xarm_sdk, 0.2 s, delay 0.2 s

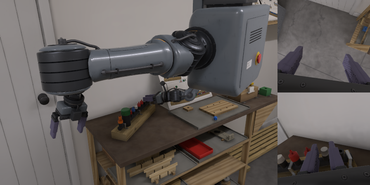R 590 -266 118, 95 22 -21, 23 -97 0, 25. L 407 433 269, 31 16 -94, -15 -97 -21, 94. Base. Camera -290 824 692, 61 -71 -36, -77 -64 -5
right.set_servo_cartesian([589.8, -266.5, 117.9, -179.7, -78.1, 12.8])
right.set_gripper_position(230)
left.set_servo_cartesian([406.5, 432.8, 269.3, -167.6, -15.9, -12.0])
left.set_gripper_position(850)
base.move(0.0, 0.0, 0.0)

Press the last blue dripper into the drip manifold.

right.set_servo_cartesian([550.6, -278.4, 145.4, -172.7, -77.8, 5.5])
right.set_gripper_position(312)
left.set_servo_cartesian([406.5, 432.9, 269.5, -167.5, -15.9, -12.0])
base.move(0.2, 0.1, 0.0)
